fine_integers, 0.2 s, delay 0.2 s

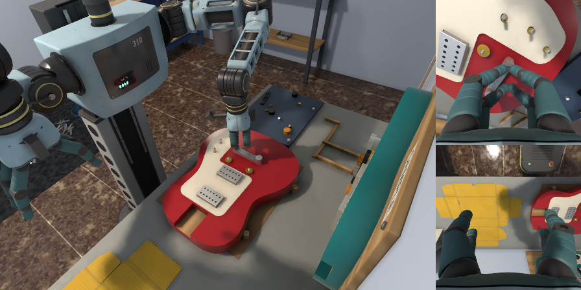R 353 -362 321, 0 0 -100, 0 100 0, 112, tips 19 -66 131, 19 66 131, -19 66 131, -19 -66 131. L 434 89 80, 7 4 -100, -51 86 0, 2, tips 19 9 131, 19 -9 131, -19 -5 131, -19 6 130. Base. Camera 776 -415 684, -47 53 -71, 80 60 -7
35321,-36160,32089,2,-31406,-32,11170,1858,-6592,13113,1857,6575,13119,-1857,6575,13119,-1857,-6578,13118,43398,8876,7984,-8099,29496,331,185,1858,883,13100,1857,-922,13107,-1857,-470,13073,-1857,588,13047,0,0,0

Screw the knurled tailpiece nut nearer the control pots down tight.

35393,-36118,32078,1,-31403,-12,11170,1858,-6583,13117,1857,6567,13123,-1857,6567,13123,-1857,-6567,13123,43503,8743,7544,-6610,29846,294,0,1872,-474,12444,1857,1037,12084,-1857,1382,12064,-1857,-1179,12067,20,-1,1
